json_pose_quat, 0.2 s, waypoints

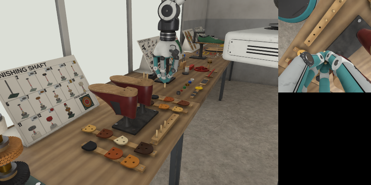R 397 189 222, 1 0 -100, 100 7 1, 3, tips 0 -9 147, 9 -3 151, 6 9 147, -6 7 149, -8 -2 149. Camera -109 771 464, 70 -61 -37, -66 -75 -1
{"arm": {"position": [0.397, 0.189, 0.222], "rotation": [0.002, 0.684, 0.730, 0.005], "gripper": 0.003, "thumb": [0.000, -0.009, 0.147], "index": [0.009, -0.003, 0.151], "middle": [0.006, 0.009, 0.147], "ring": [-0.006, 0.007, 0.149], "little": [-0.008, -0.002, 0.149]}}

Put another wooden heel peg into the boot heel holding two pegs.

{"arm": {"position": [0.429, 0.191, 0.262], "rotation": [0.001, 0.684, 0.730, 0.002], "gripper": 0.000, "thumb": [0.000, -0.004, 0.145], "index": [0.000, -0.001, 0.146], "middle": [0.003, 0.005, 0.145], "ring": [-0.001, 0.001, 0.145], "little": [-0.002, -0.001, 0.146]}}
